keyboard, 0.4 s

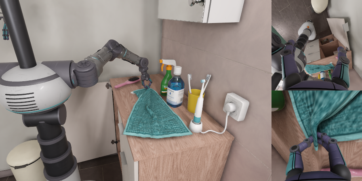R 71 443 977, 22 97 5, -94 23 -24, 1, tips 0 -10 94, 8 2 97, -8 3 96. L -576 102 827, 0 100 0, 25 0 97, 83, tips 0 50 96, 8 -49 97, -8 -49 97. Camera 1290, 0 43 90, 100 1 0

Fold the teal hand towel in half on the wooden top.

R> d3 f5 w1 x1 thumb 0 -6 9 index 0 9 8 middle 0 8 8
